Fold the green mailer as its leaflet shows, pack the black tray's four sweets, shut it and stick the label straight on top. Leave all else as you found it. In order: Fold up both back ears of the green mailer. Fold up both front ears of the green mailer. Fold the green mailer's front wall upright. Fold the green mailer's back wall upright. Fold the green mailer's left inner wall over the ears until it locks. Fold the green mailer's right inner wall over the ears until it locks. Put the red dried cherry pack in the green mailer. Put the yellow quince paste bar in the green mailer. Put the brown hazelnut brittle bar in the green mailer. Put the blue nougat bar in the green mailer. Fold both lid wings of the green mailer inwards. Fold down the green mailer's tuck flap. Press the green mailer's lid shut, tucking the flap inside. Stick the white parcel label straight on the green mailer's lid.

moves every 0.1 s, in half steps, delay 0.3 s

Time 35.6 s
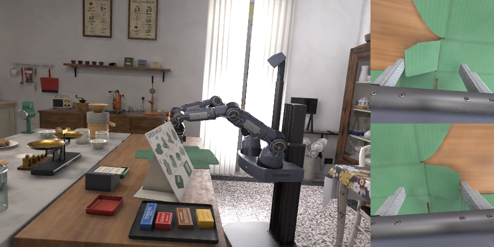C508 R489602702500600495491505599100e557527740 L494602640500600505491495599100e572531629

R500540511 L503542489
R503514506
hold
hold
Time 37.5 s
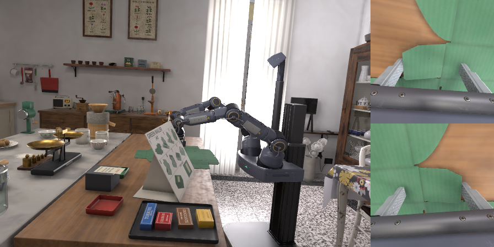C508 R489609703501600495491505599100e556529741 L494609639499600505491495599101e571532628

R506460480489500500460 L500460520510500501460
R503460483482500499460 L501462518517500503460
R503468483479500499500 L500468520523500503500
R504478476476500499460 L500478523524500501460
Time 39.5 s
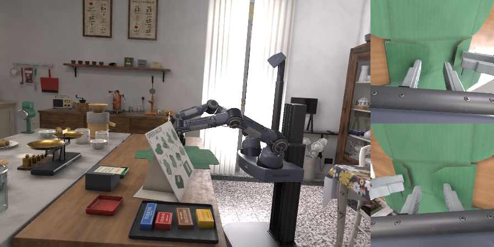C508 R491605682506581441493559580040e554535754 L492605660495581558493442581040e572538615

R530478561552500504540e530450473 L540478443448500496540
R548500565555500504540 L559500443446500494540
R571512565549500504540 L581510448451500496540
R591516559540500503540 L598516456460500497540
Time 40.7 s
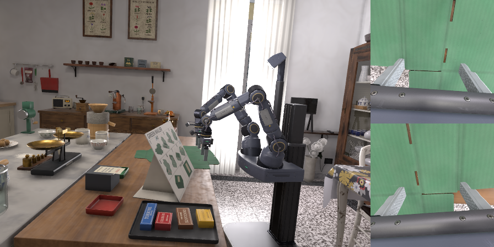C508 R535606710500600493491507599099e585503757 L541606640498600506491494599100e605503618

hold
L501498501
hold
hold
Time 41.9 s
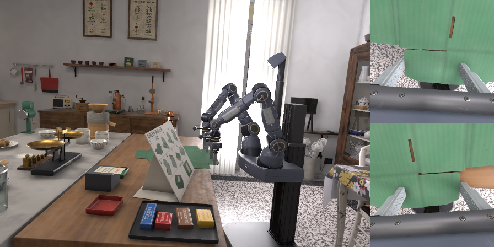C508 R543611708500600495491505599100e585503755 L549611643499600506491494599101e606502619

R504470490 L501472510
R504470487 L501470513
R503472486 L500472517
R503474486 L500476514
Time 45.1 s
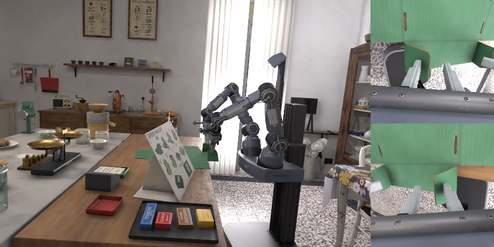C508 R544598692504588454491547588040e588503765 L547598659496588546492453588040e612502611

R503524486 L501524516
R504522490497500500500 L501522510503500500500
R503514494 L503514506
R503502500 L501502501
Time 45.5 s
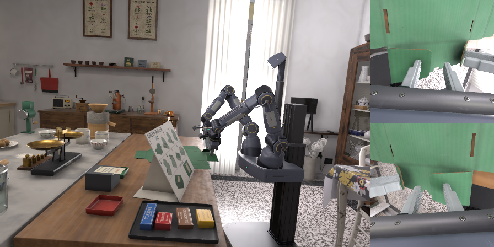C508 R544603687505581442492559581040e582508768 L547603664495581558492442581040e607507607

R501484507 L503484494
R501468516503500500500 L504468484497500500500
R499460533521500501500 L506462469479500499500
R499464544540500506486 L506458455459504499500
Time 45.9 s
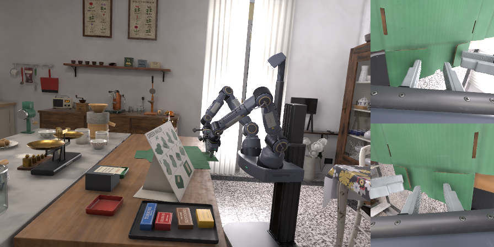C508 R545604687506581442492559581040e582508768 L547604664495581558492441581040e606507607

R496486541542504517500 L504444453449524500500
R496508533537506528500 L506440460449544503500
R497520525530508533500 L506464483456558516500
R497520523528508534500 L508490503460570528500
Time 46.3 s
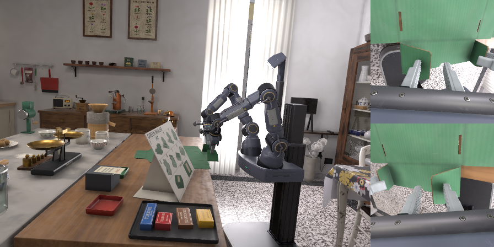C508 R544598694500592461490539592037e591501763 L548594656499593537499463593040e613501613

R497518523528506534500 L510504513465574533500
R497514523527506533500 L508504517466574534500
R499512518524506527500 L507502518466574534500
R500508514518504521500 L506502520466574534500
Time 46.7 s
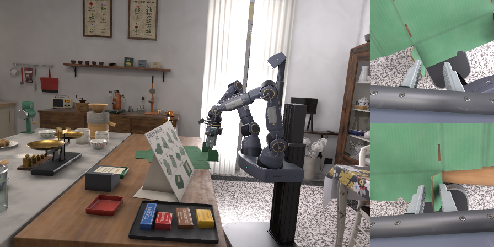C508 R543602700474595483488515598026e597497756 L549590655492599508549497587040e617498618

R499504507508502511500 L506502520469572534500
R500500503 L507502521469572534500
L506500520472562528500
L504500513480544520500
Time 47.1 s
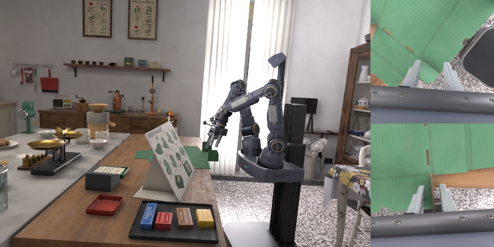C508 R542604702460591496490500599026e599495749 L550591659467594495583532545040e622495620

L503500506490522510500
L501498501497506503500
L501498501
hold
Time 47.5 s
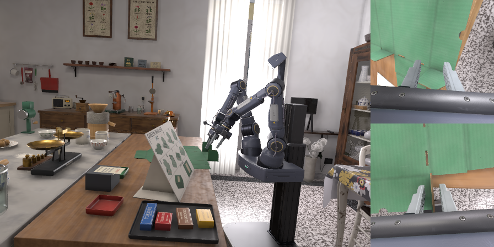C508 R542604703460591496490500600026e599495749 L551591662451587495586550508040e625495620

R501498501501500501474
hold
R503500500500500500500
hold
hold
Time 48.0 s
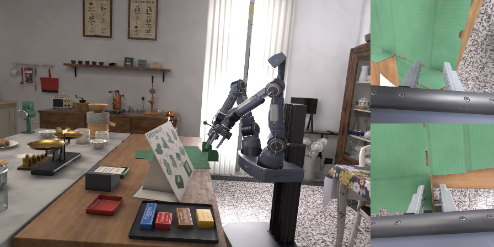C508 R542604703459591496490500600025e599495748 L551591662451587495586550508040e625495620

hold
R500498500500500497500
R497496497501500484500
R493494496504502467500
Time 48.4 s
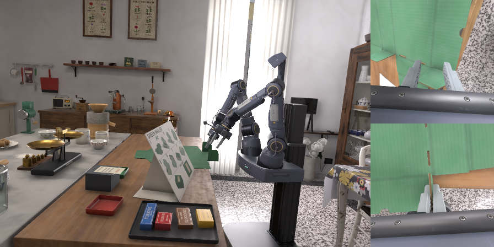C508 R542604703459591496490500600002e599495749 L551591662451587495586550508040e625495620

R486492497506502449500
R483490497506500435500
R482492496506500429500
R482494496506500429500
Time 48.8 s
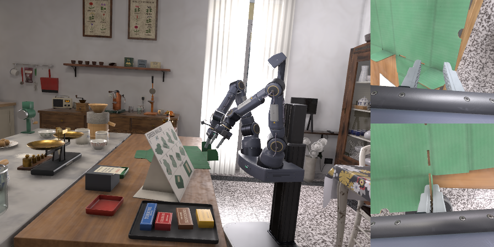C508 R541603702475597499491499600002e592498749 L551591662451587495586550508040e625495620

R483498497506500432500e395580469
R484500499506500441500 L500502500500500503500
R489502500504500456500 L493522496499500510500
R494504500503500472500 L486544494497500514485
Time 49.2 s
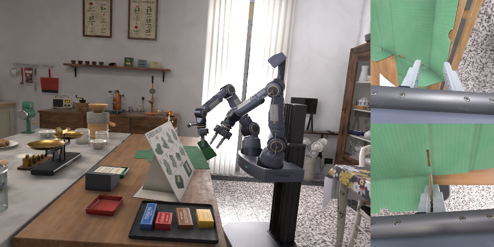C508 R536601701526597503490500600002e571511744 L551591662451587495586550508040e625495620

L479552496
L472552497e438516517
L475540497501500501500e448516510
L482526499501500501475
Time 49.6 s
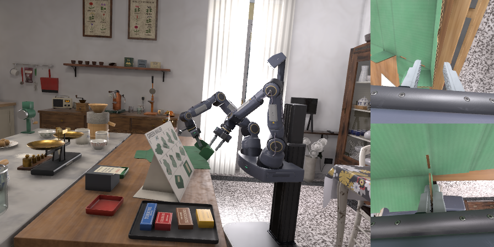C508 R533601701552585505490500600002e562521740 L548598661445583494583556508040e618496624

L492512500
hold
hold
hold
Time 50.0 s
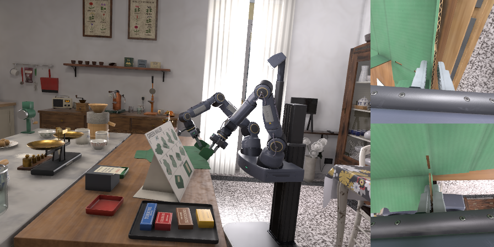C508 R533601701552585505491500600002e562521740 L543606661444583495583556508004e610498626

hold
R504502501501500499532
hold
hold
hold
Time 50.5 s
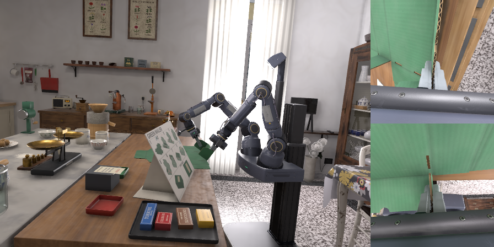C508 R533601701553585505491500600002e562521740 L543606661444583495582556508002e610498626

hold
R501500501
hold
hold
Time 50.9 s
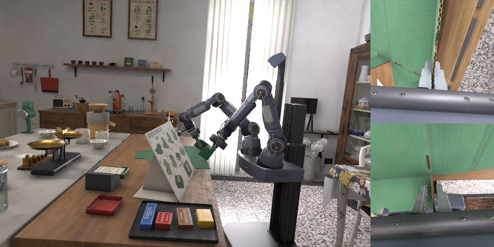C508 R534602701553585505491500600029e562521740 L543606661444583495582557508002e610498626

R479500499500500511500
R436502496497500528500
R408504493496500538500 L499500499500500489500
R402506493497500540500 L494498497501498473500e484512479
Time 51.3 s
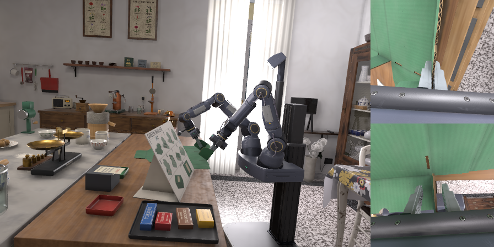C508 R531602701550586505491500600034e562521740 L543606661444583495582556508002e610498626

R400508493497500540500 L490498499503498458500
R395512492496500535500 L490498499504500445500
R390514492497500534500 L492498500506500441500
R387516492497500531500 L493500501506500443500
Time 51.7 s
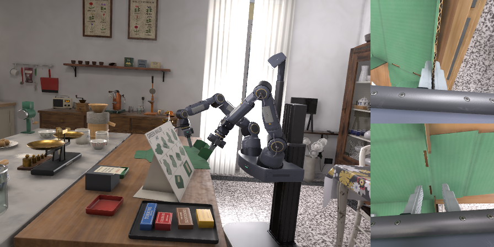C508 R510603699524597502490500600034e560523737 L541605660459591496591541509002e608500622

R398514492499500527466 L497502503504502456500
R432510494499500516500 L500502503503502477500
R465504496
R487500499 L504504501500500500500
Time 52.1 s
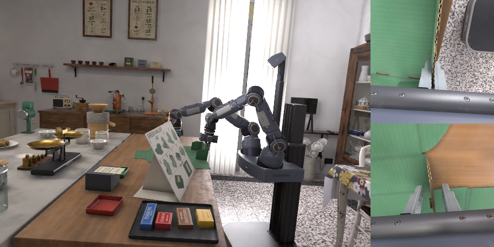C508 R486607697503600500490500600034e554533731 L539605660497600500599503510002e595509618

hold
hold
hold
hold
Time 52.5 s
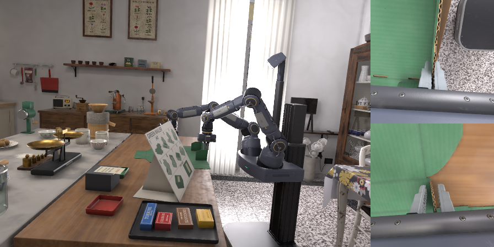C508 R482607696500600500490500600006e552537729 L539604660499600500600501510002e594509618

hold
R504492501500500514500 L508500500500498497506
R511486500500498525506 L514498503
R520484500497496528500 L525498506499496499500
R523484500497494525500 L530500507499494499500
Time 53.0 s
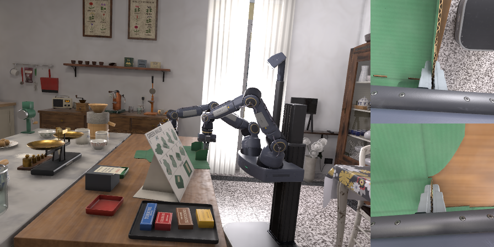C508 R482607696499600500490500600002e554534730 L539605660499600500600501510002e595509618

R523486500497494523500 L530500507499494499500
R521486499497494523500 L528500506499494499500
R520488500497496523506 L521498504499496499500
R518488501497496520500 L517498503499496499500
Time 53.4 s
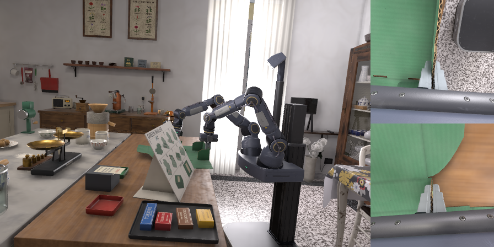C508 R486604696480598498487500599002e563520736 L543604662499600500599500513003e597507619

R525486503497498517500 L510502501
R537486506499500516500 L503506500
R547490504499498513500
R551494500499496507500 L496504501500498500506
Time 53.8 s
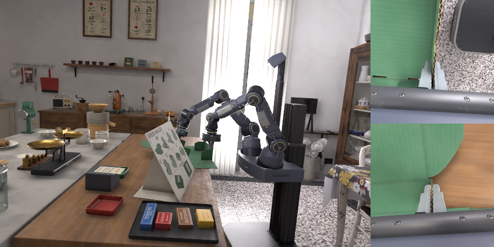C508 R490602696467594494484500599002e570512738 L547604663500600500599500515003e599506619

R551502500497496506506e530478513
R554508500499496507500e528480508 L494504503
R554516500500496506500e527484499
R551526500500496503500e523488489
